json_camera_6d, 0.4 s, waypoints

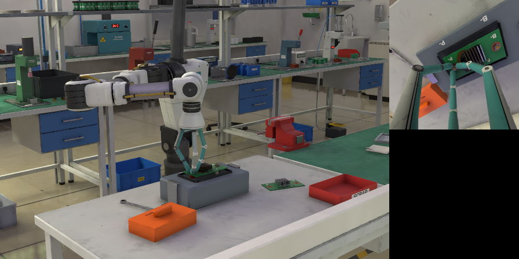R -7 136 1845, 1 97 23, 95 6 -30, 10, tips 0 -11 198, 9 6 199, -12 3 199. Base. Camera 671, -1 -97 -23
{"arm": {"position": [-0.007, 0.136, 1.845], "rotation": [0.306, -0.226, 0.925, 0.952, 0.059, -0.300], "gripper": 0.010, "thumb": [0.000, -0.011, 0.198], "index": [0.009, 0.006, 0.199], "middle": [-0.012, 0.003, 0.199]}, "base": [0.000, 0.000, 0.000]}

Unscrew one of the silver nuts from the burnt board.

{"arm": {"position": [-0.007, 0.137, 1.845], "rotation": [0.848, -0.135, 0.513, 0.530, 0.191, -0.826], "gripper": 0.015, "thumb": [0.000, -0.014, 0.199], "index": [0.012, 0.007, 0.199], "middle": [-0.015, 0.005, 0.199]}, "base": [0.000, 0.000, 0.000]}
